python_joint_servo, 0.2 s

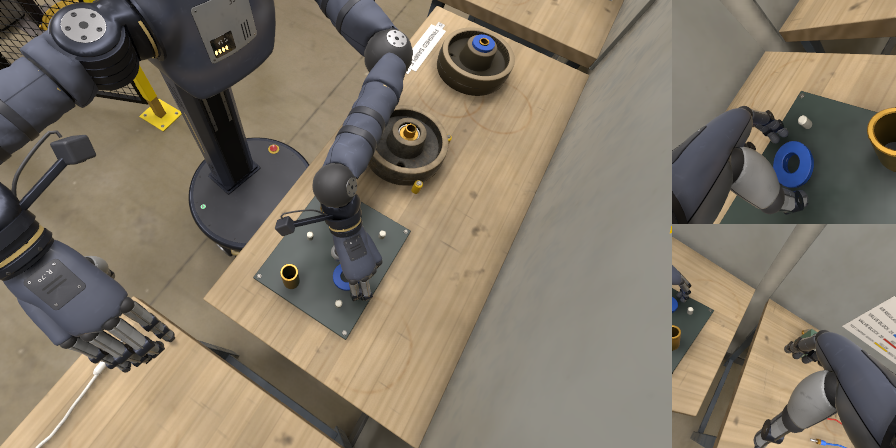R joints 76 84 -40 108 -95 90 -158, 462 -440 1112, 0 0 -100, 100 0 0, 96, tips 15 -12 123, 21 106 124, 4 106 125, -13 107 122, -28 104 102. L joints 80 -5 -87 66 48 -68 57, 605 -162 871, 0 1 -100, -94 34 0, 71, tips 15 -4 124, 23 -90 125, 7 -89 125, -10 -40 66, -22 -39 59. Torso joints 628. Camera 689 -343 1581, -23 32 -92, 74 67 5
right.servo_j([1.319, 1.464, -0.706, 1.885, -1.659, 1.568, -2.760])
right.gripper.move(0.096)
right.move_thumb(0.015, -0.012, 0.123)
right.move_index(0.021, 0.106, 0.124)
right.move_middle(0.004, 0.106, 0.125)
right.move_ring(-0.013, 0.107, 0.122)
right.move_little(-0.028, 0.104, 0.102)
left.servo_j([1.392, -0.095, -1.510, 1.149, 0.844, -1.184, 0.996])
left.gripper.move(0.071)
left.move_thumb(0.015, -0.004, 0.124)
left.move_index(0.023, -0.090, 0.125)
left.move_middle(0.007, -0.089, 0.125)
left.move_ring(-0.010, -0.040, 0.066)
left.move_little(-0.022, -0.039, 0.059)
torso.move(0.628)

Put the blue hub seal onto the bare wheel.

left.servo_j([1.380, -0.096, -1.515, 1.144, 0.834, -1.175, 0.999])
left.gripper.move(0.059)
left.move_thumb(0.015, -0.009, 0.124)
left.move_index(0.023, -0.084, 0.125)
left.move_middle(0.006, -0.085, 0.125)
left.move_ring(-0.010, -0.040, 0.065)
left.move_little(-0.021, -0.039, 0.059)
